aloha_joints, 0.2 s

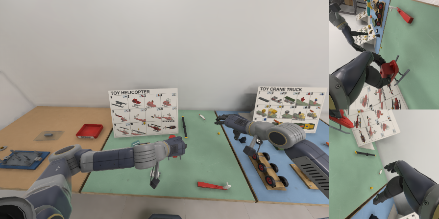R joints 85 70 -83 112 72 -50 -24, 501 -299 153, 40 -12 -91, 72 66 22, 96, tips 15 -12 123, 21 106 124, 4 106 125, -13 107 122, -28 104 102. L joints 32 59 -94 122 24 -64 -9, 421 -31 109, 67 5 -74, -7 100 0, 35, tips 16 -21 124, 23 -70 125, 7 -70 125, -10 -43 56, -22 -42 51. Torso joints 530. Base. Camera 118 3 601, 77 4 -64, 5 -100 0
[0.562, 1.033, -1.639, 2.125, 0.412, -1.111, -0.153, 0.36, 0.016, -0.021, 0.124, 0.023, -0.070, 0.125, 0.007, -0.070, 0.125, -0.010, -0.043, 0.056, -0.022, -0.042, 0.051, 1.481, 1.220, -1.443, 1.949, 1.250, -0.871, -0.414, 1.00, 0.015, -0.012, 0.123, 0.021, 0.106, 0.124, 0.004, 0.106, 0.125, -0.013, 0.107, 0.122, -0.028, 0.104, 0.102, 0.530, 0.000, 0.000, 0.000]

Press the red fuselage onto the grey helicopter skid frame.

[0.487, 0.981, -1.635, 2.124, 0.259, -1.272, 0.000, 0.21, 0.018, -0.043, 0.118, 0.023, -0.060, 0.123, 0.005, -0.060, 0.122, -0.011, -0.043, 0.056, -0.022, -0.042, 0.051, 1.481, 1.222, -1.441, 1.949, 1.252, -0.872, -0.414, 1.00, 0.015, -0.012, 0.123, 0.021, 0.106, 0.124, 0.004, 0.106, 0.125, -0.013, 0.107, 0.122, -0.028, 0.104, 0.102, 0.529, 0.000, 0.000, 0.000]
